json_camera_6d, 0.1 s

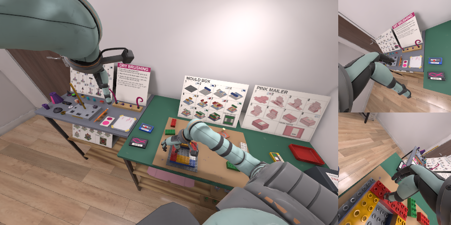R 8 191 570, -5 74 67, -98 -17 11, 41, tips 12 12 104, 18 65 105, 3 66 106. L -197 -62 351, -6 74 67, 52 60 -61, 81, tips 13 10 103, 18 -89 104, 3 -90 105. Base. Camera 597, 5 -74 -67
{"right": {"position": [0.008, 0.191, 0.570], "rotation": [-0.201, 0.651, -0.732, -0.978, -0.175, 0.114], "gripper": 0.041, "thumb": [0.012, 0.012, 0.104], "index": [0.018, 0.065, 0.105], "middle": [0.003, 0.066, 0.106]}, "left": {"position": [-0.197, -0.062, 0.351], "rotation": [0.854, -0.313, 0.415, 0.517, 0.596, -0.614], "gripper": 0.081, "thumb": [0.013, 0.010, 0.103], "index": [0.018, -0.089, 0.104], "middle": [0.003, -0.090, 0.105]}, "base": [0.000, 0.000, 0.000]}

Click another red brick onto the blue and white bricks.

{"right": {"position": [0.002, 0.193, 0.569], "rotation": [-0.201, 0.650, -0.733, -0.978, -0.175, 0.113], "gripper": 0.041, "thumb": [0.012, 0.012, 0.104], "index": [0.018, 0.065, 0.105], "middle": [0.003, 0.066, 0.106]}, "left": {"position": [-0.198, -0.062, 0.351], "rotation": [0.854, -0.314, 0.415, 0.517, 0.595, -0.615], "gripper": 0.081, "thumb": [0.013, 0.010, 0.103], "index": [0.018, -0.089, 0.104], "middle": [0.003, -0.090, 0.105]}, "base": [0.000, 0.000, 0.000]}
